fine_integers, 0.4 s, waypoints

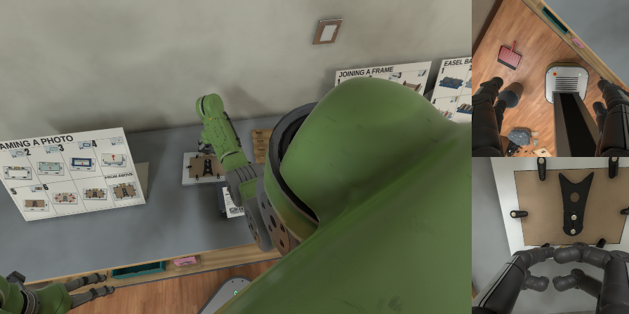R 521 -419 37, 1 0 -100, 69 72 0, 0, tips 0 1 146, 18 11 108, -18 11 108, -18 -11 108. L 346 176 206, 0 0 -100, 0 -100 0, 126, tips 18 74 147, 18 -74 147, -18 -74 147, -18 74 147. Base. Head -48 55. Camera 80 -55 804, 38 -43 -82, -75 -67 0
52064,-41913,3705,11708,29097,13,0,-3,66,14643,1842,1104,10795,-1842,1096,10814,-1842,-1074,10824,34575,17609,20553,-31412,-1,26,12610,1842,7400,14657,1842,-7408,14653,-1842,-7408,14653,-1842,7408,14653,0,0,0,-8414,9568

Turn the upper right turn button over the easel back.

50916,-41958,3555,11725,29119,10,0,-17,36,14631,1842,1166,10858,-1842,1134,10781,-1842,-1125,10891,34589,17584,20558,-31419,-1,35,12610,1842,7401,14657,1842,-7409,14653,-1842,-7409,14653,-1842,7409,14653,-7,-5,2,-8387,9565
